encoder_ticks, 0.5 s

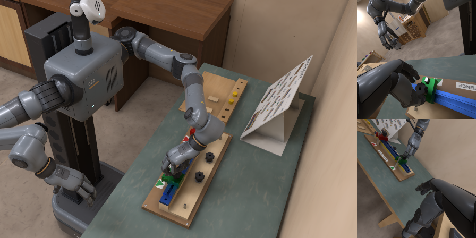R joints -48 63 68 139 103 -78 -9, 338 -421 182, 0 0 -100, 91 42 0, 96, tips 17 -13 122, 29 106 123, 6 107 125, -18 107 121. L joints 89 18 -63 61 119 -85 -69, 546 -130 134, 0 0 -100, 64 77 0, 43, tips 17 -17 124, 26 -76 125, 6 -76 125, -13 -40 66. Torso joints 626. Camera 907 -858 1179, -32 64 -70, 86 50 6
1502,2762,2823,3630,3215,1163,1947,96,17,-13,122,29,106,123,6,107,125,-18,107,121,3063,2257,1336,2744,3404,1080,1262,43,17,-17,124,26,-76,125,6,-76,125,-13,-40,66,626

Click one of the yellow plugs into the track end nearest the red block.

1502,2762,2824,3632,3215,1163,1948,96,17,-13,122,29,106,124,6,107,125,-18,107,121,3064,2287,1347,2776,3410,1072,1281,39,17,-20,124,26,-73,125,6,-73,125,-13,-40,66,626
